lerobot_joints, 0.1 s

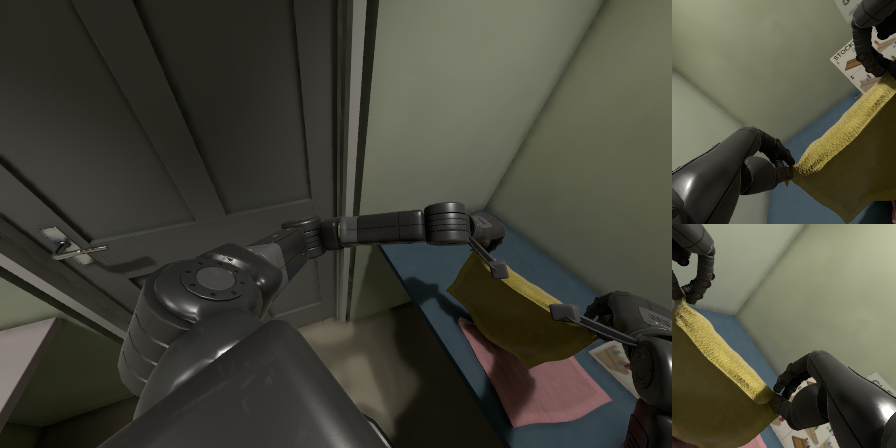R joints 29 7 -22 119 -4 -88 17, 522 -124 274, 37 -5 -93, 93 9 36, 1, tips 16 41 123, 24 58 125, 7 55 126, -11 43 56, -22 42 51. L joints 51 33 -51 112 22 -72 40, 547 97 272, 36 -4 -93, -88 30 -36, 0, tips 16 -49 124, 26 -63 127, 6 -64 125, -10 -43 56, -22 -42 51. Torso joints 391. Base. Head 48 43. Camera 48 64 689, 49 55 -68, 74 -67 0
{"right_j1.pos": 28.8, "right_j2.pos": 7.2, "right_j3.pos": -21.5, "right_j4.pos": 118.9, "right_j5.pos": -3.7, "right_j6.pos": -88.2, "right_j7.pos": 16.6, "right_grip.pos": 1, "right_thumb_x.pos": 15.9, "right_thumb_y.pos": 40.5, "right_thumb_z.pos": 122.8, "right_index_x.pos": 24.3, "right_index_y.pos": 58.1, "right_index_z.pos": 125.2, "right_middle_x.pos": 6.5, "right_middle_y.pos": 55.2, "right_middle_z.pos": 125.8, "right_ring_x.pos": -10.5, "right_ring_y.pos": 43.2, "right_ring_z.pos": 55.7, "right_little_x.pos": -22.0, "right_little_y.pos": 41.8, "right_little_z.pos": 50.9, "left_j1.pos": 51.2, "left_j2.pos": 32.9, "left_j3.pos": -51.2, "left_j4.pos": 111.8, "left_j5.pos": 22.3, "left_j6.pos": -71.8, "left_j7.pos": 40.4, "left_grip.pos": 0, "left_thumb_x.pos": 16.3, "left_thumb_y.pos": -48.6, "left_thumb_z.pos": 124.1, "left_index_x.pos": 25.6, "left_index_y.pos": -62.7, "left_index_z.pos": 126.9, "left_middle_x.pos": 6.4, "left_middle_y.pos": -64.3, "left_middle_z.pos": 125.4, "left_ring_x.pos": -10.5, "left_ring_y.pos": -42.6, "left_ring_z.pos": 55.9, "left_little_x.pos": -21.9, "left_little_y.pos": -41.8, "left_little_z.pos": 50.9, "t1.pos": 391.3, "forward.pos": 0.0, "left.pos": 0.0, "turn_left.pos": 0.0, "pan.pos": 48.0, "tilt.pos": 42.7}

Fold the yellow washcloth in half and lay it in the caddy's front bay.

{"right_j1.pos": 28.6, "right_j2.pos": 7.5, "right_j3.pos": -21.2, "right_j4.pos": 119.1, "right_j5.pos": -3.3, "right_j6.pos": -88.0, "right_j7.pos": 16.5, "right_grip.pos": 0, "right_thumb_x.pos": 17.0, "right_thumb_y.pos": 56.3, "right_thumb_z.pos": 116.6, "right_index_x.pos": 21.4, "right_index_y.pos": 48.0, "right_index_z.pos": 121.2, "right_middle_x.pos": 5.4, "right_middle_y.pos": 43.5, "right_middle_z.pos": 119.7, "right_ring_x.pos": -10.8, "right_ring_y.pos": 43.5, "right_ring_z.pos": 55.5, "right_little_x.pos": -21.5, "right_little_y.pos": 41.7, "right_little_z.pos": 50.9, "left_j1.pos": 51.4, "left_j2.pos": 32.5, "left_j3.pos": -51.4, "left_j4.pos": 111.7, "left_j5.pos": 22.0, "left_j6.pos": -72.1, "left_j7.pos": 40.4, "left_grip.pos": 0, "left_thumb_x.pos": 17.9, "left_thumb_y.pos": -69.3, "left_thumb_z.pos": 114.9, "left_index_x.pos": 22.2, "left_index_y.pos": -47.0, "left_index_z.pos": 121.6, "left_middle_x.pos": 5.9, "left_middle_y.pos": -53.1, "left_middle_z.pos": 120.7, "left_ring_x.pos": -10.7, "left_ring_y.pos": -42.4, "left_ring_z.pos": 55.8, "left_little_x.pos": -21.3, "left_little_y.pos": -41.0, "left_little_z.pos": 51.3, "t1.pos": 391.3, "forward.pos": -2.2, "left.pos": -9.5, "turn_left.pos": -3.2, "pan.pos": 47.9, "tilt.pos": 42.7}
